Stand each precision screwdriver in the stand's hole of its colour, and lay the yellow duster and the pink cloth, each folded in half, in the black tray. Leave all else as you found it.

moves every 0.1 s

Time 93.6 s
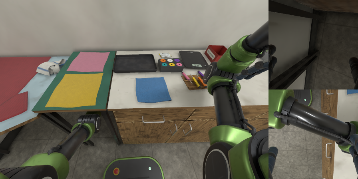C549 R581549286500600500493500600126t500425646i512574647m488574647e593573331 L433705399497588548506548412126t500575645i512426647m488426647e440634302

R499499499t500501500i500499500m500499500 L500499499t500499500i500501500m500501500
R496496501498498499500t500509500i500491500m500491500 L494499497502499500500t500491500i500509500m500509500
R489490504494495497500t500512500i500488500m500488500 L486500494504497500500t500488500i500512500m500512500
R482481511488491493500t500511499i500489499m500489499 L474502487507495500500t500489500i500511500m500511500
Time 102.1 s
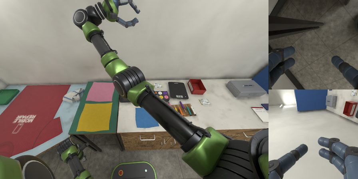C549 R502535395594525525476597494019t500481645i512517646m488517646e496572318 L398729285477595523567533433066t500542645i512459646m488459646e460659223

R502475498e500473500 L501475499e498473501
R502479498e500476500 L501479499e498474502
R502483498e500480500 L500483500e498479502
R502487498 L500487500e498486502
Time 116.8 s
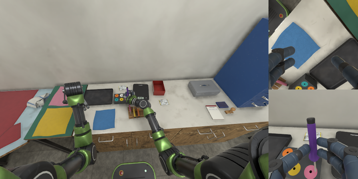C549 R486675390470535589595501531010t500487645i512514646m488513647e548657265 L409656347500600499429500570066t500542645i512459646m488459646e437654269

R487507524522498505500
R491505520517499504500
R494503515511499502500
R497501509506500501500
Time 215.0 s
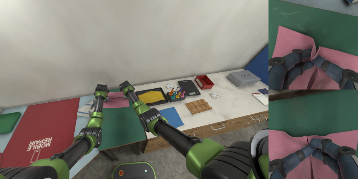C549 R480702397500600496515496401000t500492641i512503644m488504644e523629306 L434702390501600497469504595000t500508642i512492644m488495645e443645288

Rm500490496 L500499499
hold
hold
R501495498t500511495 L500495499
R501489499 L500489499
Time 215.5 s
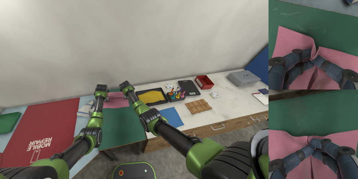C549 R480702397500600496515496401000t500492642i512503644m488504645e523629306 L434702390501600497469504595000t500508642i512492644m488495645e443645288

R501479499 L501479499
R501469499i500490495m500490495 L501469499
R501458498i500490496 L501459499
R501450499 L501450499
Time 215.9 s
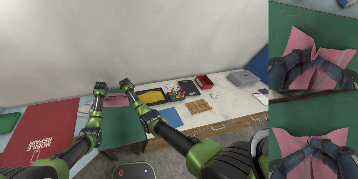C549 R480695397500600497515497401000t500492642i512503644m488504645e523631304 L434695390501600497469503595000t500508642i512492644m488495645e443645288

R505443500501501500500 L505444500501501500500
R511440502502503500500 L512440502502501501500
R525444505503505501500m500489495 L525444505503501501500
R539454509504507502500 L539453508504502501500
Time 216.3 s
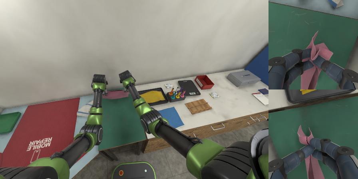C549 R482676398500600498513498401000t500492642i512502645m488504645e525631305 L436677390501600499470502595000t500508642i512492644m488495645e444643291

R552469513505508502500 L552469511505502501500
R561483515505509502500 L560482513506502502500
R564493516506510502500 L565493514506502502500
R565499516507511502500 L566498514507503502500
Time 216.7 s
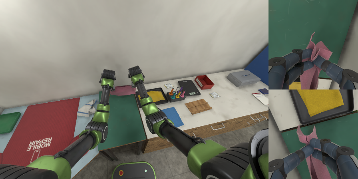C549 R502666403497600505502505400000t500492642i512502645m488504645e533635304 L456666395499600505472495596000t500508642i512492644m488495645e452640294

R565500517508512502500 L566500515508503502500
R565501517508512502500 L565501514508503502500
R565501517508512502500 L565501514508503502500
R565501516507511502500 L565500515508503501500
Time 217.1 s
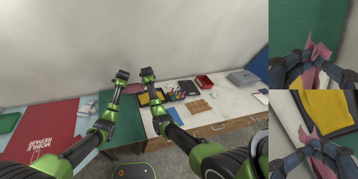C549 R524666410496599514488514402000t500492642i512502645m488504645e542638303 L478667401496599514476486596000t500508642i512492644m488495645e461637296

R565501516507510502500 L565501515507503501500
R565500517506509502500 L565500515506502501500
R563501516505508501500 L563501514505502501500
R561500516504506501500 L560500514504502501500
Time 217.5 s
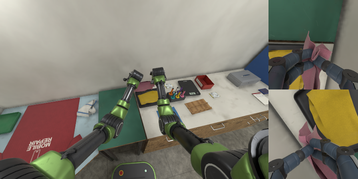C549 R543667415495598521478519404000t500492642i512502645m488504645e550639304 L497667406495598520479479595000t500508642i512492644m488495645e472630299

R553500513503504500500 L551500512503501500500
R542499510 L541500509i500509496
R527499506501501500500 L526500505501500500500
R514499502501501500500 L512499502501500500500
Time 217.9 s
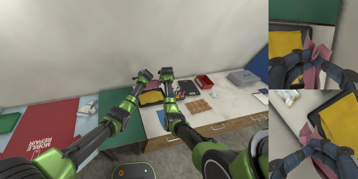C549 R561667420495597524474522406000t500492642i512502645m488504645e556637306 L515668410495597523480476595000t500508642i512492644m488495645e480621304

hold
hold
L498499499
hold
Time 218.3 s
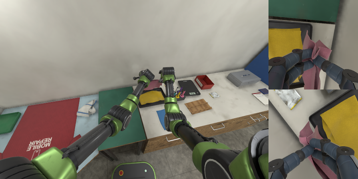C549 R562667420495597524473522406000t500492642i512502645m488504645e557637306 L517668411495597524480476595000t500508642i512492644m488495645e481620304

hold
hold
hold
hold
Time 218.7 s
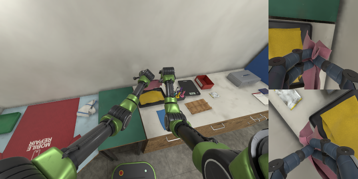C549 R562667420495597524473522406000t500492642i512502645m488504645e557637306 L517668411495597524480475595000t500508642i512492644m488495645e481619304

hold
hold
hold
hold
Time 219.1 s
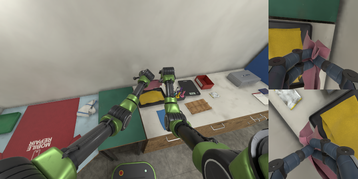C549 R562667420495597524473522406000t500492642i512502645m488504645e557637306 L517668411495597524480476595000t500508642i512492644m488495645e481619304

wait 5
R498507500 L498507499
R498516500 L498516499
R498526497 L499525497
R499530492500500500500 L500529492
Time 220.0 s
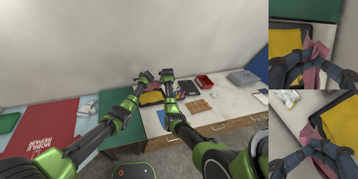C549 R562671421495597524473522406000t500492642i512502645m488504645e556638305 L516671411495597524480476595000t500508642i512492644m488495645e481619305

R501531484 L502530484
R503528477 L503528477
R505525473 L504526472
R505524470 L505524470
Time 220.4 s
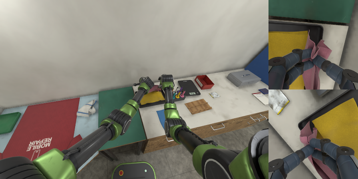C549 R563682414495597524473522406000t500492642i512502645m488504645e557643298 L518682405495597524480476595000t500508642i512492644m488495645e481625300

R506524470 L505524469
R505525470 L505525470
R505525471 L505525470
R505525471 L505524471
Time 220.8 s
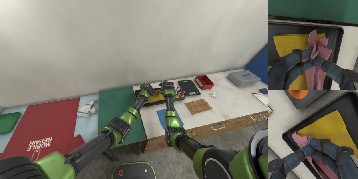C549 R565691405495597524473522406000t500492642i512502645m488504645e557649288 L520691395495597524480475595000t500508642i512492644m488495645e480633292

R505522472 L504523472
R505521474 L504521474
R503516479 L503517479
R502511485m500490495 L501511485
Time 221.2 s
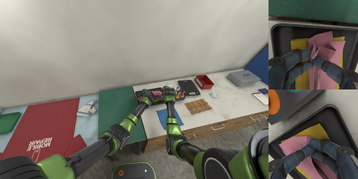C549 R567699397495597524473522406000t500492642i512502645m488504645e557653280 L522698387495597524480475595000t500508642i512492644m488495645e479638286

R501505492t500507497i500496497m500495497 L500506491t500493497i500505498m500506497
Rt500498501i500506500m500505500 Lt500502501i500497501m500497500
Rt500491504i500513502m500511502 Lt500509503i500492502m500490501
Rt500490504i500513502m500512502 Lt500510503i500491502m500489501
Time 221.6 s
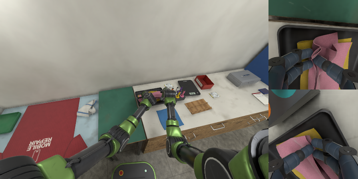C549 R567700395495597524473522406000t500492642i512505644m488506645e557654278 L522700385495597524480475595000t500508643i512491645m488494645e478639285

R499499499500500501500
Ri500504501m500504501 Lt500503501i500497501m500496501
Rt500499500m500501500
hold
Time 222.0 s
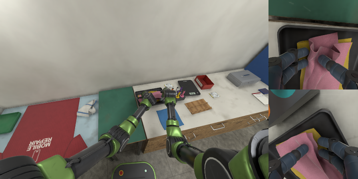C549 R567700395494597524473522406016t500483646i512516647m488516647e557654278 L522700385495597524480476595016t500517646i512483647m488484647e478639285

R499499499
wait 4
R498499498 L498499499
hold
R498499499
hold
hold
hold
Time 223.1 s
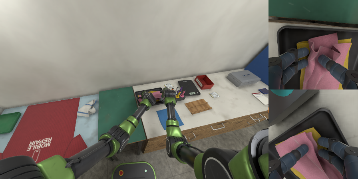C549 R567700395494597524473522406016t500483646i512516647m488516647e557654278 L522700385495597524480476595016t500517646i512483647m488484647e478639285

R499498497496500499500 L499499496497500499500
R500498494492500498500 L499498494492500498500
R500497491486500497500 L500497491487500497500
R501497489482500496500 L501497489483500496500
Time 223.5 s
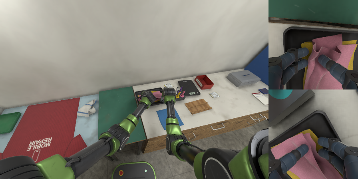C549 R567700393496599517473515405016t500483646i512516647m488516647e557653281 L522700384496599517480483596016t500517646i512483647m488484647e478638286

R501495489480500496500 L502495489480500496500
R502492488480500495500t500496500i500504500m500504500 L501493489479500496500t500504500i500497500m500496500
R502484489483500496500t500488500i500512500m500512500 L501484489482500496500t500512500i500488500m500488500
R502475489487502497500t500480500i500520500m500520500 L501475488487500497500t500520500i500480500m500480500
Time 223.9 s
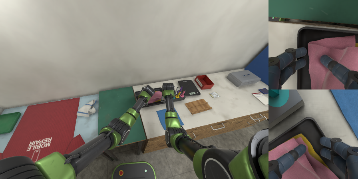C549 R568698389501600494474495404025t500479646i512520647m488520647e557649289 L523698379501600494479506598024t500522646i512480647m488480647e479633292

R502462488495504499500t500475500i500525500m500525500 L501462487495500499500t500525500i500475500m500475500
R503451485502505500500t500473500i500527500m500527500 L500452484502500500500t500527500i500473500m500473500
R506444482507506501500t500473500i500528500m500528500 L499444481508500502500t500527499i500472499m500472499
R507440481510506502500t500473499i500526499m500528499 L498441479510500502500t500526499i500474499m500474499
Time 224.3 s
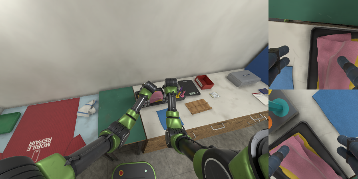C549 R570681384501600494468495405096t500443646i512556648m488556648e557649288 L523681374501600495479505598096t500557646i512444647m488444647e479636289

R508441482511507502500t500479499i500519499m500522499 L499442479511500503500t500521499i500481500m500478499
R507446483511506501500t500487499i500513499m500514499 L498446481511500503500t500513500i500488500m500486500
R506455486509505501500t500494500i500508500 L498455484509500502500t500506500i500493500m500493500
R504466489507504500500t500498500i500504500 L498466487507500502500t500502500
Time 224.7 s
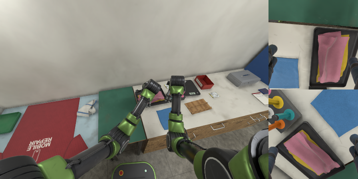C549 R572664379499600507461506408126t500425645i512574647m488574646e558651284 L523664369499600507479493598126t500575646i512427647m488426647e478640283

R502479493 L499479492504500501500
hold
R500496498
hold
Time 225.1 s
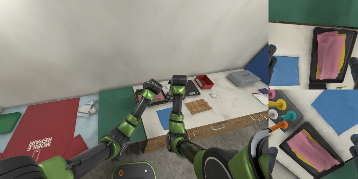C549 R573660378499600509460508409126t500425645i512574647m488574646e558651284 L523660368498600509479490597126t500575646i512426647m488426647e479641282

hold
hold
R499499499501500500500
hold
hold
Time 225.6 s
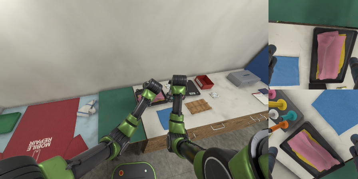C549 R573660378499600510460509409126t500425645i512574647m488574646e558651284 L523660368498600509479490597126t500575646i512426647m488426647e479641282

hold
hold
hold
hold
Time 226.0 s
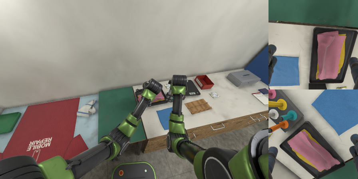C549 R573660378499600510460509409126t500425645i512574647m488574646e558651283 L523660368498600509479490597126t500575646i512426647m488426647e479641282

hold
hold
hold
hold
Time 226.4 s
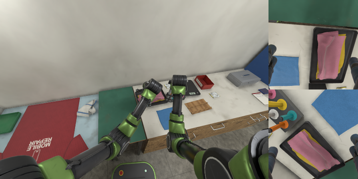C549 R573660378499600510460509409126t500425645i512574647m488574646e558651283 L523660368498600509479490597126t500575646i512426647m488426647e479641282

done
